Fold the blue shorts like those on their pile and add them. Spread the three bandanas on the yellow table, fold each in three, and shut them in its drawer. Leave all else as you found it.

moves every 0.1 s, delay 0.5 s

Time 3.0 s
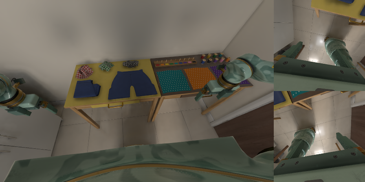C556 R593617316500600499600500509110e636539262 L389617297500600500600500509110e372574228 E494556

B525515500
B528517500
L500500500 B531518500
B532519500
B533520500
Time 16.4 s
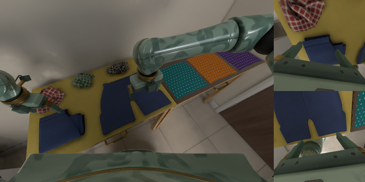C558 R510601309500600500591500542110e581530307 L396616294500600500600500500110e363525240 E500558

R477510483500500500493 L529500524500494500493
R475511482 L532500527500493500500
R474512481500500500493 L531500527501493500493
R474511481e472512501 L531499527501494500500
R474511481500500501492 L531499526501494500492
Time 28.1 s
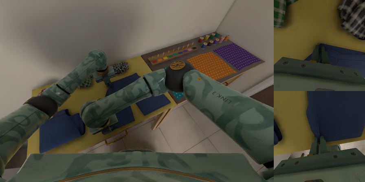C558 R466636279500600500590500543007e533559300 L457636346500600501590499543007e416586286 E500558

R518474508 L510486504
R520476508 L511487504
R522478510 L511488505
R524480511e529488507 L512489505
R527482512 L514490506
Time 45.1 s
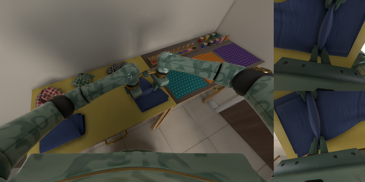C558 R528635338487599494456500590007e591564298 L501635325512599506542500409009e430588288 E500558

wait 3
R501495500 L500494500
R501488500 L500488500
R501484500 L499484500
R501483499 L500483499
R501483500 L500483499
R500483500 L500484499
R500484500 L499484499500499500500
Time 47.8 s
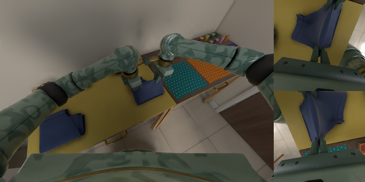C558 R528614338487599494459500591007e594553300 L500614326513599506541500409008e427578296 E500558

R497477500500502500500 L496477503499503500500
R494481500500505500500 L492481505500505500500
R490485500500508500500 L488486508501507500500
R487488500500509500500 L485488509500509500500
R486488501500509500500 L484488509500510500500e493496500
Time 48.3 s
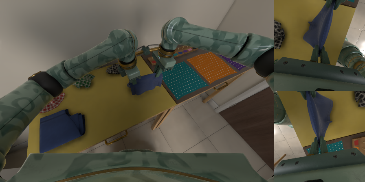C558 R526603338487599495462500593007e594545301 L498603327513599506538501408008e426570300 E500558

R487488500500509500500 L485487509500510501500e494496500
R487488500500510500500 L485488509500509501500
R488488500500510500500 L485488510500509500500
R487487500500509501500 L485488510501509500500
R487487500500509501500 L485487510501509500500
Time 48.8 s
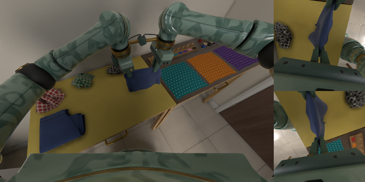C558 R522593338487599497474500596007e592539303 L493593331514599504526500404007e422563302 E500558

R489488500500509500500 L486488508500509501500
R493493499 L491493505
R498497499500502500500 L497497502500502500500
hold
hold
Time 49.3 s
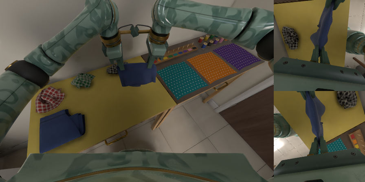C558 R515586339486599499491500600007e587534305 L485586336514599502509500400007e419560303 E500558

hold
B499501502
B495506508
B489513518
L497499498501500500500 B482521528
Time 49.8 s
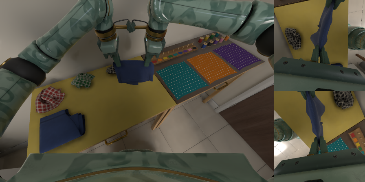C558 R512584339486599500498500600007e584531306 L482584338514599500502500400007e417558303 E500558

B476527537
B471531543
R500499499 B468535549
B466537553
B465538554
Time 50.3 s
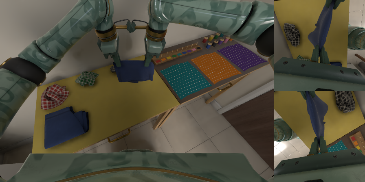C558 R512584339485599500497500600007e583531305 L482584338514599500503500400007e416558302 E500558

B465538553
B466537551
B469533547
L500499499 B474528540
B480523532
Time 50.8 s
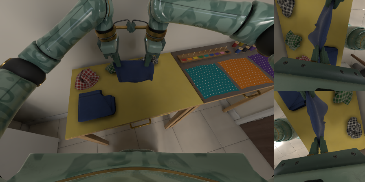C558 R512584339486599500497500600007e588531306 L482584338514599501502500400007e421558306 E500558

B486517523
B492509513
hold
hold
hold
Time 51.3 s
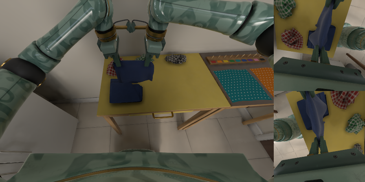C558 R512584339486599500498500600007e587531306 L482584338514599501502501400007e420558305 E500558

hold
hold
hold
hold
hold
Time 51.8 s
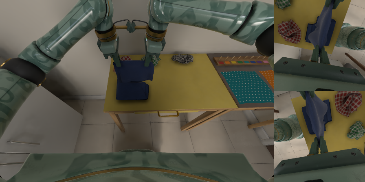C558 R512584339486599500498500600007e584531306 L482584338514599501502500400007e417558303 E500558

hold
R500499499 L500499499
hold
hold
hold
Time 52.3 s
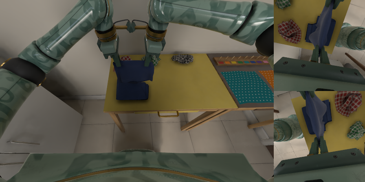C558 R512584339486599500498500600007e584531306 L482584338514599501502500400007e417558303 E500558

hold
hold
hold
hold
hold
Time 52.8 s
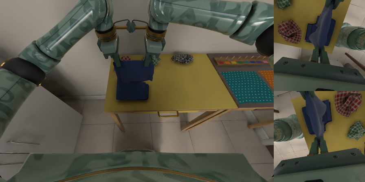C558 R512584339486599500498500600007e584531306 L482584338514599501502500400007e417558303 E500558

hold
hold
hold
R500499501 L499500501
R499500509502500500500 L498500509502500500500
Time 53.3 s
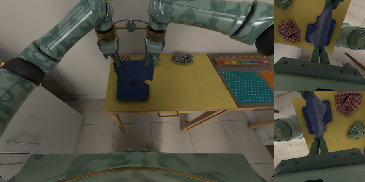C558 R512584339486599500498500600007e584531306 L482584338514599501502500400007e417558303 E500558

R497502517503500500500 L497501518503500500500
R497502522504500500500 L496502522504500500500
R497502523504500500500 L495503522504500501500
R496501522504500500500 L496502522504500501500
R497502522504500500500 L496502522504500501500e512507501
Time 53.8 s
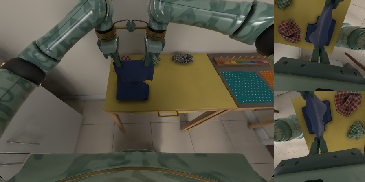C558 R512584339486599500498500600007e584531306 L482584338514599501502500400007e417558303 E500558

R497502522504500500500 L495502522504500500500
R497502522504500500500 L495502522504500500500
R496501522505500500500 L495502523505500500500
R497502521505500500500 L496503521505500501500
R499506512505500500500 L498506512505500501500
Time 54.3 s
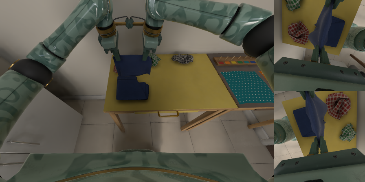C558 R510585351486599506498493600007e579533307 L480585351514599507502507400007e421560304 E500558

R500510502506500500500 L499510502506500501500
R500511497506500500500 L499512497506499500500
R500511496506500500500 L499512496506499500500
R500512496506500500500 L499512496506500500500
R501513496506500500500 L500512496506500501500
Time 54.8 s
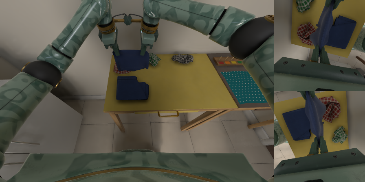C558 R508587363486598513498486599007e572535308 L478587362514598514502514401007e427562304 E500558

R501511493507500500500 L500511493506500501500e496518489
R500511490507500500500 L499511490507500501500
R500511489507500501500 L499511489508500500500
R501511488508500500500 L500511489508500500500
R501511488508500500500 L500512488507500501500
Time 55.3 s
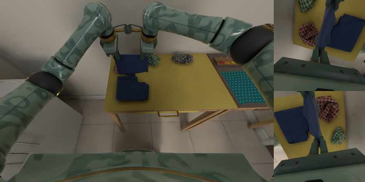C558 R508594361486596523498476597007e575539308 L478594361514596525502524403007e425570300 E500558

R501511489508500500500 L500511488507500501500
R501510489508500500500 L500511489508500501500
R501511488508500500500 L500512489508500500500
R501512488508500500500 L500512488508500500500
R501513487508500500500 L500512487508500501500
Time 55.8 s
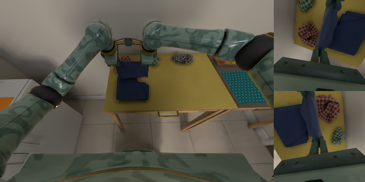C558 R508600356485592536498463593007e581543306 L478600356513592537502537407007e421579293 E500558

R501513487508500500500 L500513487508500501500
R501512487508500500500 L499514487508500501500
R500513486508500500500 L499514487508500501500
R501513486508500500500e501511496 L499513487508500501500
R501512487508500500500 L500513486508500500500
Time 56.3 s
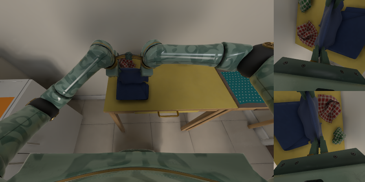C558 R508607350485586549498450587007e585548304 L478606350513586550502550413007e417587285 E500558

R501512487508500500500 L500512486509500500500
R501511486508500500500 L500512486508500501500
R501510486507500500500 L500510487506500501500
R501510487506501500500 L500509487506500500500
R501510487506501500500 L500510487506500500500
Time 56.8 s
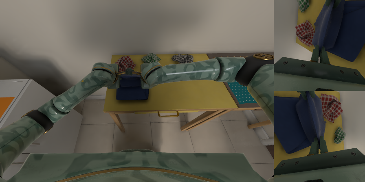C558 R508614343484577561498438578007e587555302 L478614343513577562502562422007e412593276 E500558

R501509486506500500500 L500510487506500501500
R501509486506500500500 L500510487506500501500
R501510487506500500500 L500510486506500500500
R501509487506500500500 L500509487506500500500
R501507487505500500500 L500507488505500501500
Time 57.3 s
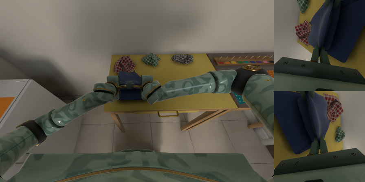C558 R509620337485569571499428570007e587564299 L479619336513569572502572431007e408597267 E500558

R500505488504500500500e497509496 L499506488504500501500
R500504489504500500500 L499505488503500500500
R500504490503500500500 L499504489503500500500
R501502493 L500503493
hold
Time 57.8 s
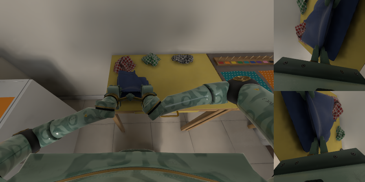C558 R509624330484562577499422562007e587572295 L479624330513561578501579438007e405599260 E500558

hold
R500501500500500499500
hold
hold
R501500497 L499501498
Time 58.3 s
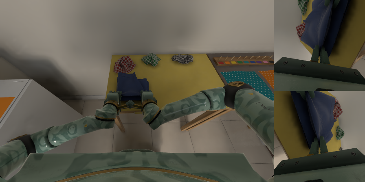C558 R509626325484557581499418557007e586576293 L479626324513556582501582443007e403600255 E500558

R501500495 L499501495
R501500494 L500501494
R500500495 L500501494
R500500496
hold
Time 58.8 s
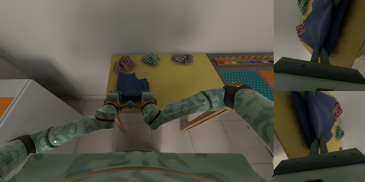C558 R509627325484557581499418557007e586576293 L479626324513556582501582443007e403600255 E500558

hold
hold
hold
R500499501500500500503 L499500500499500500510
R500497502500500500513 L499499501499500500513
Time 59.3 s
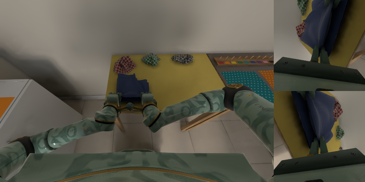C558 R509626323484557581499418557007e586577292 L479626322513556582501582443007e403601254 E500558

R500496503 L499500501
R500498502500500500511 L500499502499499501511
R500496503 L500498503
R501498501 L500499501499500500500
R501497496 L500498497
R500496491e500502499 L500497491
R500496487e499504498 L500497487
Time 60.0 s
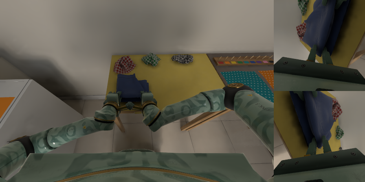C558 R509626323484557581498418557020e586577292 L479625323513556582501582443019e403601254 E500558

R500496487500501500503e499506496 L500496486500500500503
R500496487 L500496487
R499496488 L500497488
R499498492e497498503 L500498492
R500499497e495489511
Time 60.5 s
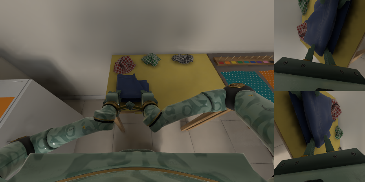C558 R509624322484557581498418557030e587577292 L479624321512557581501582443030e404601253 E500558

R500499499e494486512 L500500499
R500498495e496494505 L500498495
R501496490 L500495490
R502490490497500500500 L498490490497500500500
R504484494494500500500 L496485493494500500500
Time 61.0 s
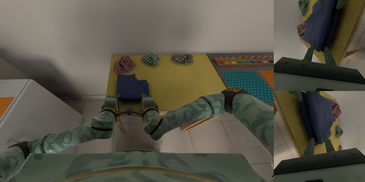C558 R509622316485557581499418557033e586579291 L478622315512557581501582443033e403602250 E500558

R506481496492500500500 L495482495492500500500
R506481495492500500500 L495481495492500500500
R506481495492500500500 L495481495493500500500
R505482496493500499500 L497486497494499500500e510505504
R503489498496500499500 L499493500e507503504
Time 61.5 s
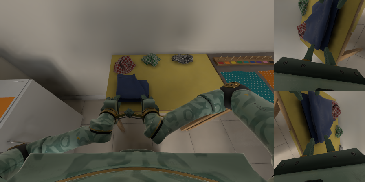C558 R509620313485558580499419559033e585577293 L478620312512558580501581441033e403602248 E500558

R501496499 Le503501502
hold
hold
R494502511496503501497 L494498503497496498500
R488503523491506502494 L488496507494492496500
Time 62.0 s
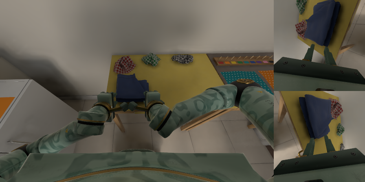C558 R512611311484568571499428569033e589573294 L475611310513568573501573432033e407604248 E500558

R485503527489507502500 L485496508493490495500
R485503526489506502496 L485496508493489495500
R485503526490506502500 L486495508493489495500
R485503526490506502496 L487495508493489495500
R484503526490507502500 L486496509493489495500
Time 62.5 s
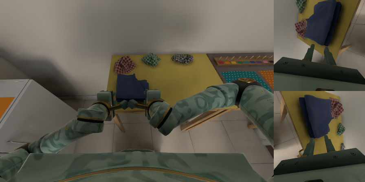C558 R511610312486571569500431572031e589572295 L474610311511570571504571429033e408605249 E500558

R485503525490507502496 L486496508493489496500
R485503525490506502500 L486495508493489496500
R485502526490506502497 L487495508493489495500
R485502526490507502500 L487495508493490495500
R486502523491506502500 L487495508494490496500
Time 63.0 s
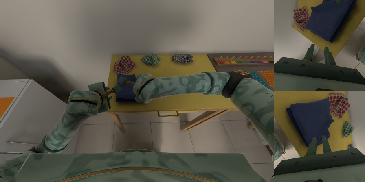C558 R504611325490582556511445583019e581568299 L468608315506577563522561424033e416608248 E500558

R491501514494504501500 L492497505496494498500e509499510
L498498501e474495513
Le455490516
Le451485518
L500499500e450480519
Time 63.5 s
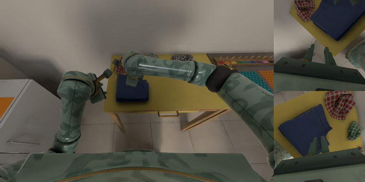C558 R496613339494591540523462590012e569565303 L460606320502585552543547423033e433611249 E500558

L500499500500500499500e452475520
Le455471520
Le459468520
L500499500500500500500e464466520
Le469465520
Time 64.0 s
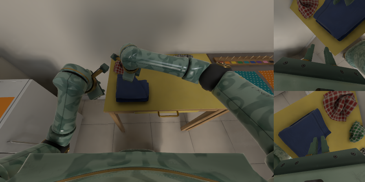C558 R493614344494594533528469591012e565564304 L458605321500588548549542424033e422607257 E500558

R500500500500500500497 Le473464518
R500503505 L497498502498498498500e478467515
R498508512 L492496505495493496500e484474511
R497512517 L490497507494489495500
R497513518 L491500509495487495500
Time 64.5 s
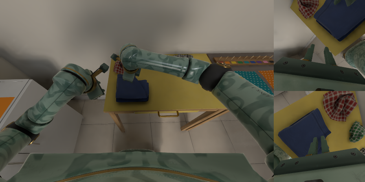C558 R493614344494594534528469591012e565564304 L457605321500587548549542424033e400592268 E500558

R498513518 L492501509496485496500
R498513518501499500503 L493501509496485496500
R499511514501500500503 L493502509496485496500
R501509507501500500496 L493502509496485496500
R503507502 L494501509496485497500
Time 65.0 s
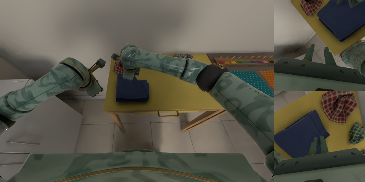C558 R492617349495594533528469591009e562566303 L455604323499590544558536427033e391577275 E500558

R503507500500500501500 L494501509497485497500
R505505500 L494501509497485496500
R508503500 L494502508496485496500
R510501500 L494501509496485496500
R511500500 L494501509496485497500e503498505
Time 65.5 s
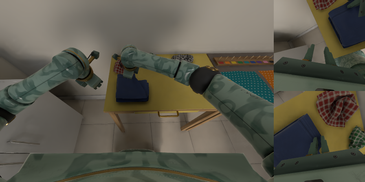C558 R492624356495594534527469591007e558567302 L451606329495593535579525444033e391575278 E500558

R511500501 L493501509496485497500e503499504
R510501500 L494501509497485496500
R511501500 L494501508497485496500
R511501500 L494502508496485496500
R511501500 L494501509496485496500
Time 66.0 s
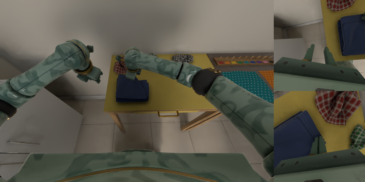C558 R495626357494594534528469591002e561569302 L447607334492596526593516467033e392572281 E500558

R511501500500500500511 L494501509496485497500
R512493499500503501500 L494501509496485497500
R515482496499507504511 L494501509497485496500
R516474495498509506500 L495501508497485496500
R516471495498510506511 L495501508496484496500
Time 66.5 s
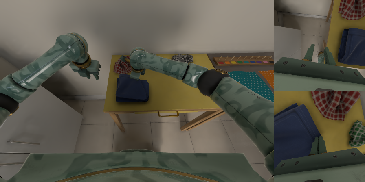C558 R501627357494594534528469591002e566569301 L444608339493598517599508493033e394571284 E500558

R516470495498511506500 L495501509496484496500
R516471495498511506500 L494502509496485497500
R512479496498508505500 L496501507497489498500e504501503
R505490498
hold
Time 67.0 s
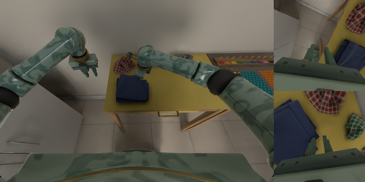C558 R508621356492594533537472589024e575568301 L441609344496600508598502521033e395568286 E500558

hold
hold
L500499499
R498500500500499500495
R488504499501497498500
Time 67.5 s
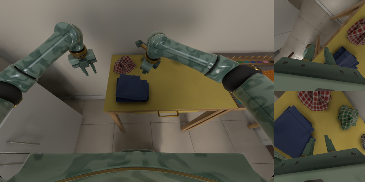C558 R514609354488594532552478583035e583563301 L439609348500600501591500542033e397567289 E500558

R477509498502494496495
R472511498502492495500
R472511498501492495495
R473511498501492495500
R473511498502492495496
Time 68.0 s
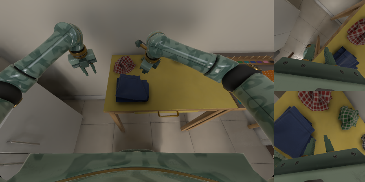C558 R514609354488594532551478583030e583563301 L439609348499600501591500542033e397567289 E500558

R472511498502492495500
R475511498501493496500
R484510499501496498500
R493511500
R497511500
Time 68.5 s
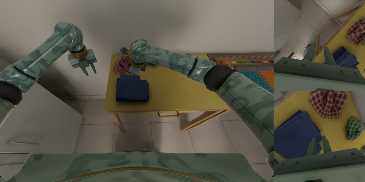C558 R499615353492594533536472589016e569565303 L439609348499600501591500542033e397567289 E500558

R498511500
R498511500
R497510500
R496506500
R495502500
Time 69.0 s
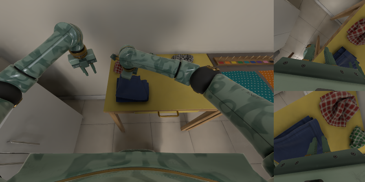C558 R490622353495594534527469591016e558567303 L439609348499600501591500542033e397567289 E500558

R494501500
R494501500
R494501499
R494501499
R494501499
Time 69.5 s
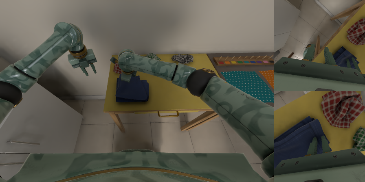C558 R488626354494594534528469591016e555569302 L439609348499600501591500542033e397567289 E500558

R494501499
R493501499
R494500499
R496496499
R498491499
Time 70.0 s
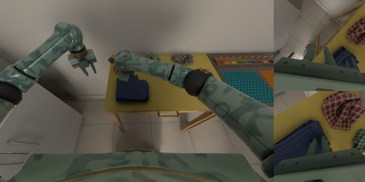C558 R486626354495594534527469591016e553569301 L439609348499600501591500542033e397567289 E500558

R500487498
R504486498500501501504
R518485497499504502500
R532483496499506504505e538495505
R540482496499507505500
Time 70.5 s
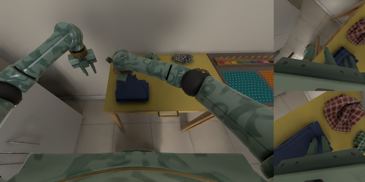C558 R483625353495594534527469591016e550568301 L439609348500600501591500542033e397567289 E500558

R541482495498508505505
R540482495498508505500
R540482495498508504505
R540483495498508504500
R536484496498508504500
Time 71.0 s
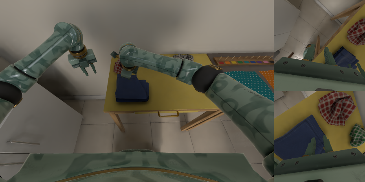C558 R492617352492594534534471589025e560566303 L439609348500600501591500542033e397567289 E500558

R522490497
R508496499
R501500500500500500500
hold
hold
